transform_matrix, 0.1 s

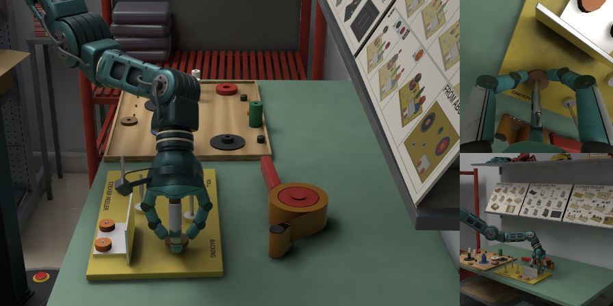R 589 -297 44, -1 1 -100, -38 92 1, 35, tips 0 -25 152, 24 14 152, -22 13 152. Base. Camera 1012 -1202 688, -31 84 -44, 94 35 1
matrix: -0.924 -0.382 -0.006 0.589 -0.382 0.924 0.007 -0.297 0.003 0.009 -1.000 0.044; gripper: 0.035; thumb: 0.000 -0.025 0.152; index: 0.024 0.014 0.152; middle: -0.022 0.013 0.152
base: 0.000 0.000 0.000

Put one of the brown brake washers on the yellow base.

matrix: -0.924 -0.382 -0.002 0.589 -0.382 0.924 0.004 -0.297 0.001 0.005 -1.000 0.031; gripper: 0.021; thumb: 0.000 -0.021 0.151; index: 0.018 0.011 0.151; middle: -0.018 0.010 0.151
